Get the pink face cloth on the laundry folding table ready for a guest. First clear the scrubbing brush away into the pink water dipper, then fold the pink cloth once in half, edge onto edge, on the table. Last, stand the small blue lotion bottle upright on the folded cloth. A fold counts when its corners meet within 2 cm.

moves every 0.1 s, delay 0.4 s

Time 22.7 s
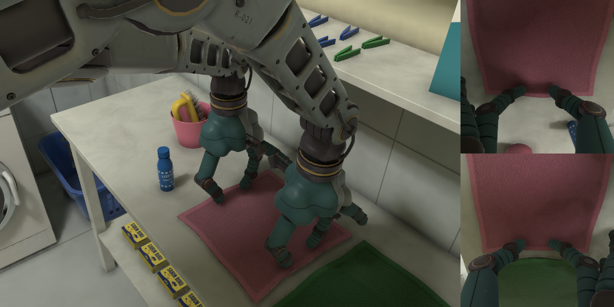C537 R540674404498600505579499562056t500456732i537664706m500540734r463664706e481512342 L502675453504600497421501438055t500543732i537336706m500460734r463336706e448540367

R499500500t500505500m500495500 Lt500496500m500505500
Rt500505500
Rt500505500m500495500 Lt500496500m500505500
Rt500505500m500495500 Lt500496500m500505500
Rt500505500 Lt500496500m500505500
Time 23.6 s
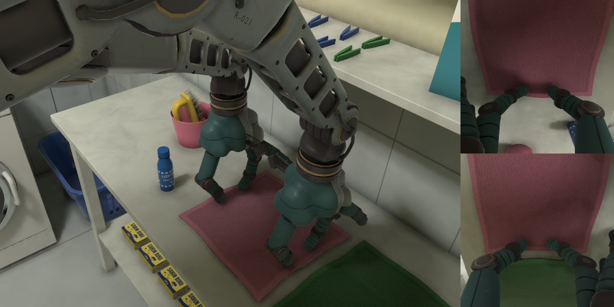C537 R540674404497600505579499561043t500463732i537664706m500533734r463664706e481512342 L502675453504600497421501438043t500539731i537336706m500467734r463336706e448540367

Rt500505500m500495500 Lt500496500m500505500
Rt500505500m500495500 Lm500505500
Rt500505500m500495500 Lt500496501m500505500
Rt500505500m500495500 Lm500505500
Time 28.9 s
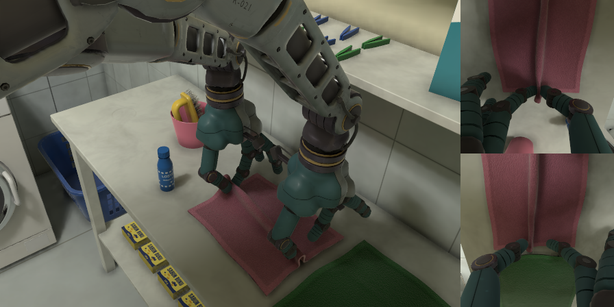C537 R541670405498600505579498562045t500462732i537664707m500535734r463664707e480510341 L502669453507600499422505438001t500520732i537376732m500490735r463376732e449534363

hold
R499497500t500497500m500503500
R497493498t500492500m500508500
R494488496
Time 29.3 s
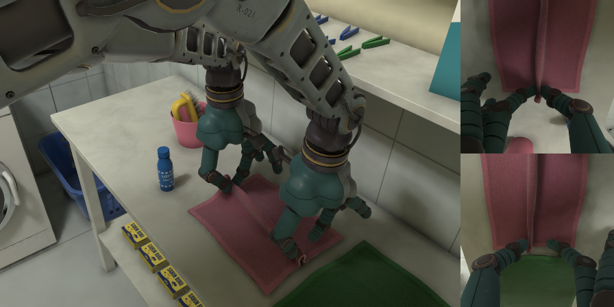C537 R542670406497600505579499562044t500463732i537664707m500535734r463664707e481511341 L502669453507600499422505438001t500520732i537376732m500490735r463376732e449534363

R487483490
R479482484499500501500
R472487480
R468494476498500502500
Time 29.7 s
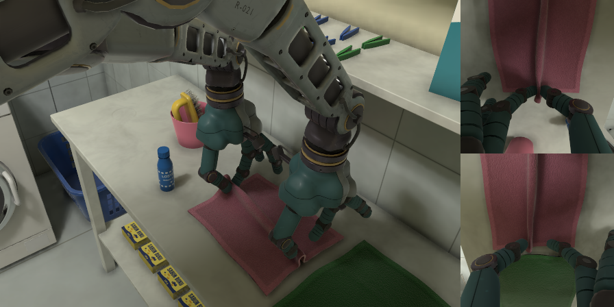C537 R541669405498600505579499562053t500458732i537664707m500540735r463664707e480508341 L502669453507600499422505438001t500520732i537376732m500490735r463376732e449534363

R467500475
R469504477
R475511481498499502500
R482517486
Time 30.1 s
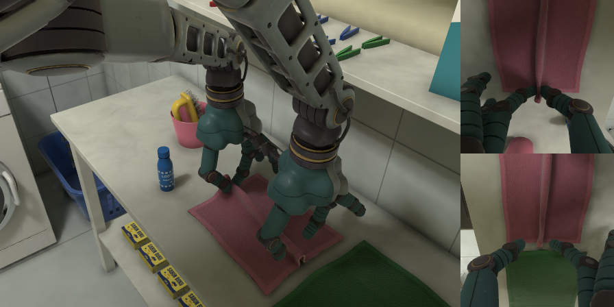C537 R532663398498600505579498561060t500455732i537664707m500543735r463664707e477495337 L502669453507600499421505438001t500520732i537376732m500490735r463376732e449534364

R489519491
R493516495
R496510497
R498506499
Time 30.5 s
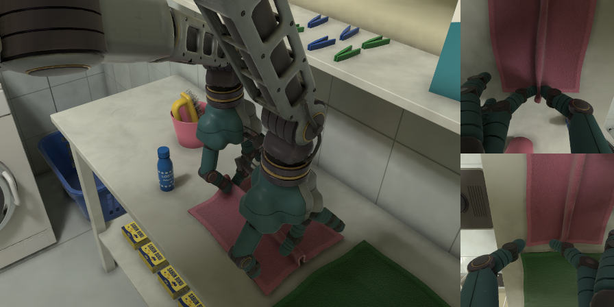C537 R520667389497600504578500562060t500455732i537664707m500543735r463664707e476491336 L502669453507600499422505438001t500520732i537376732m500490735r463376732e449534364

hold
hold
hold
hold
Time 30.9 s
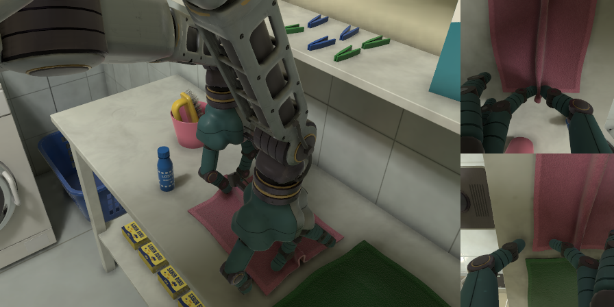C537 R518674387496600503578502562060t500455732i537664707m500543735r463664707e477495337 L502669453507600499422505438001t500520732i537376732m500490735r463376732e449534363

hold
hold
R499499500
hold
hold
Rm500501501
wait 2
R497500499
R494501498
R490500496m500501500
R487500495m500501500
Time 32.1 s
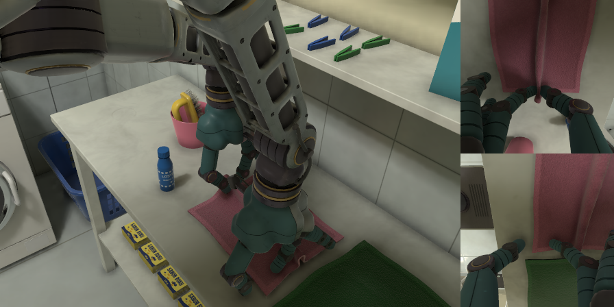C537 R518674387496600503578501562060t500455732i537664707m500542735r463664707e477495337 L502669453507600499422505438001t500520732i537376732m500490735r463376732e449534364

R487500494
R487500494
R487500494m500499500
R487500494
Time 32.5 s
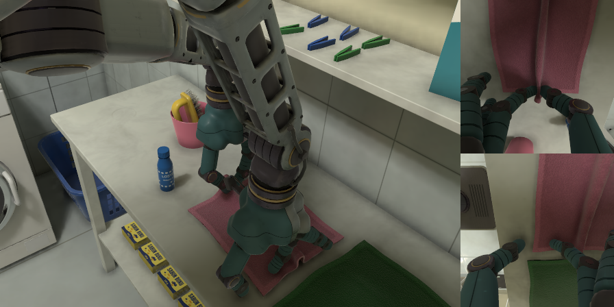C537 R515675386496600504578501562061t500455732i537664707m500544735r463664707e476494337 L502669453507600499422505438001t500520732i537376732m500490735r463376732e449534364

R487500494m500498500
R487500494
R488500495m500498500
R491500496m500497500
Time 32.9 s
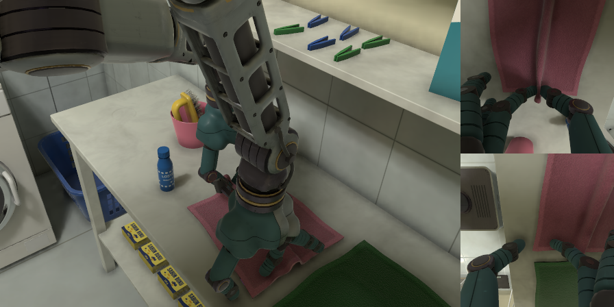C537 R510675384497600504578500562062t500455732i537664707m500545735r463664707e474491337 L502669453507600499422505438001t500520732i537376732m500490735r463376732e449534364

R494500497
hold
hold
hold
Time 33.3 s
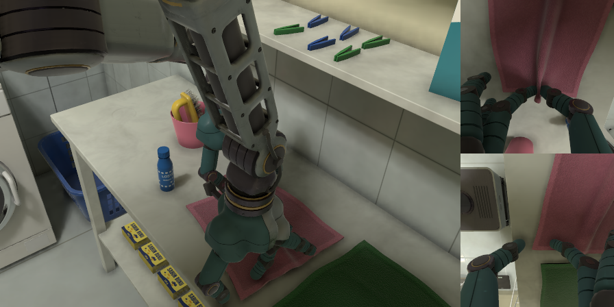C537 R506675382497600504578500562061t500455732i537664707m500544735r463664707e473490337 L502669453507600499422505438001t500520732i537376732m500490735r463376732e449534364

R499494499
R501487500
R510481507500501500500
R520479515500502500500m500501500
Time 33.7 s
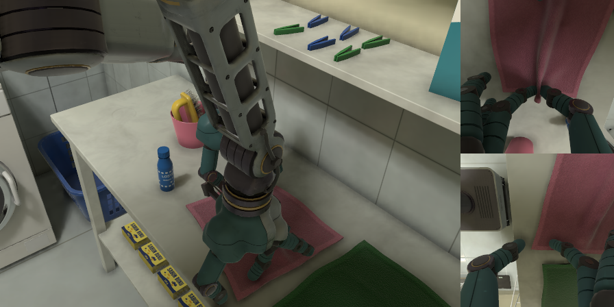C537 R506675382496600504578501562060t500455732i537664707m500542734r463664707e473489338 L502669453507600499422505438001t500520732i537376732m500490735r463376732e449534364

R531486522500503500500
R538495527500503499500
R540499528501503499500
R539500528502503498500
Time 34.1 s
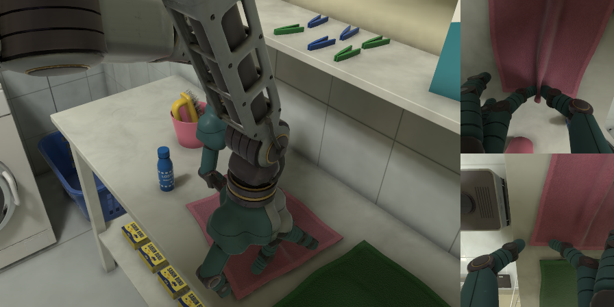C537 R510668385496600504579501561059t500455732i537664707m500541734r463664707e472487336 L502669453507600499422505438001t500520732i537376732m500490735r463376732e449534364

R534504524502503498500
R526509519502502498500
R514513511
R505514504
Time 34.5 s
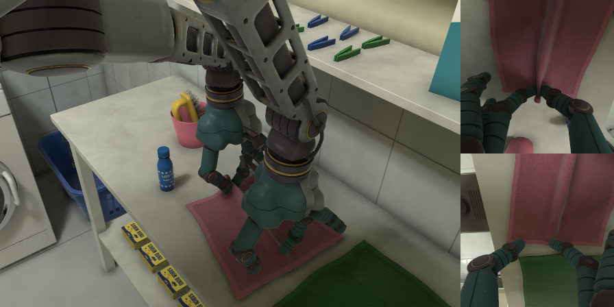C537 R527667397496600503582501557060t500455732i537664707m500542735r463664707e476497339 L502669453507600499422505438001t500520732i537376732m500490735r463376732e449534363

R500511501
R498507500
hold
hold
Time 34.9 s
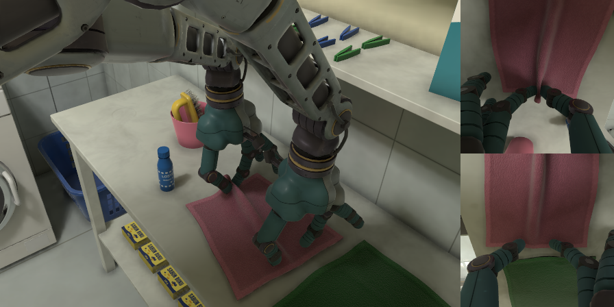C537 R535673402496600504583501556060t500455732i537664707m500542735r463664707e479508342 L502669453507600499422505438001t500520732i537376732m500490735r463376732e449534363

hold
R499500500
R499499500t500502500m500498500
R499495500t500504500i500498501m500493499r500498502
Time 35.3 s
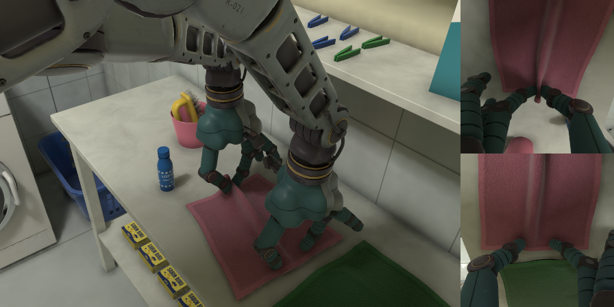C537 R535675402498600505583499556060t500455732i537664707m500542734r463664707e480508342 L502669453507600499422505438001t500520732i537376732m500490735r463376732e449534363

R498491500t500509498i500493506m500486497r500490508
R497492499t500512497i500490509m500482495
R496496497t500498500i500503497m500505501r500503497
R496501497
R498504499t500493502
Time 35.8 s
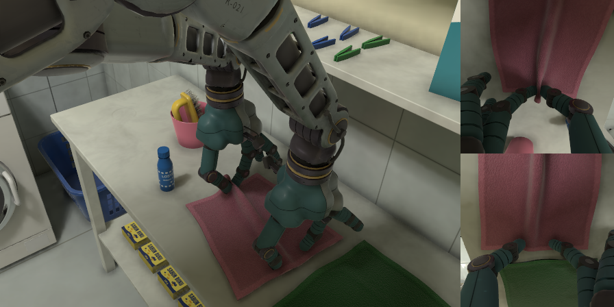C537 R535674402498600505583499556054t500457732i537662708m500539734r463663708e479507342 L502669453507600499422505438001t500520732i537376732m500490735r463376732e449534363

R499503500
hold
hold
R499500500t500502500m500498500
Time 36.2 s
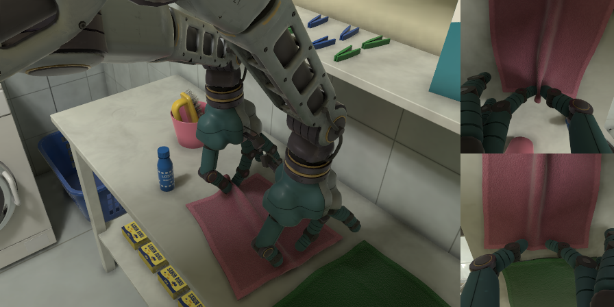C537 R534673402498600505583499556052t500459731i537662708m500538734r463662708e479507342 L502669453507600499422505438001t500520732i537376732m500490735r463376732e449534363

R499501500t500504500m500496500
hold
Rt500504500m500496500
Rt500504500m500496500
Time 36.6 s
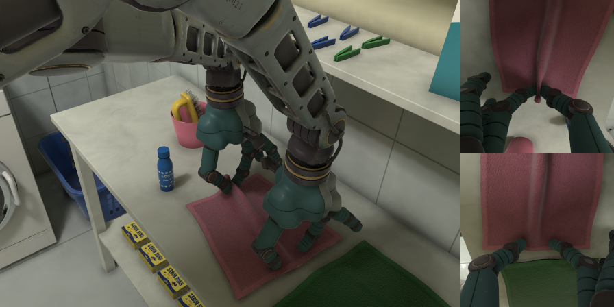C537 R534674402498600505583499556055t500457732i537664706m500540734r463664707e479507342 L502669453507600499422505438001t500520732i537376732m500490735r463376732e449534363

Rt500504500m500496500
Rt500504500m500496500
Rt500504500m500496500
Rt500504500m500496500
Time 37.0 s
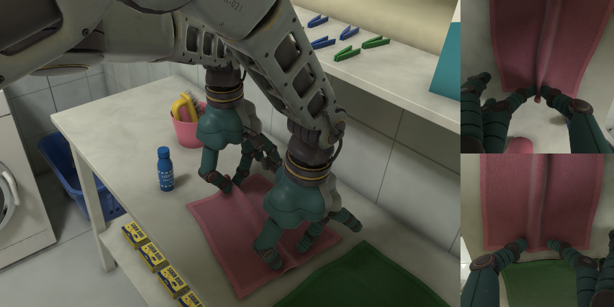C537 R534675402498600505583499556048t500461731i537664706m500536734r463664707e479508342 L502669453507600499422505438001t500520732i537376732m500490735r463376732e449534363

Rt500504500m500496500
Rt500504500m500496500
Rt500504500m500496500
Rt500504500m500496500
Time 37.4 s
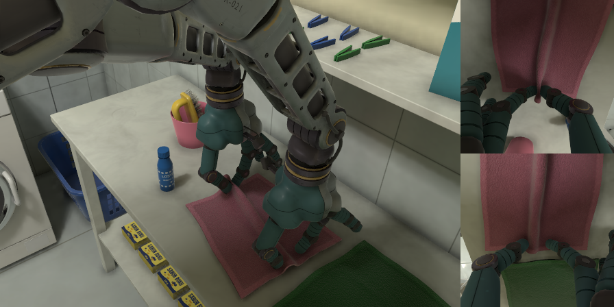C537 R534675402498600505583499556041t500464731i537664706m500533734r463664707e479508342 L502669453507600499422505438001t500520732i537376732m500490735r463376732e449534363

Rt500504500m500496500
Rt500504501m500496501
Rt500504501m500496501
Rt500504500m500496500
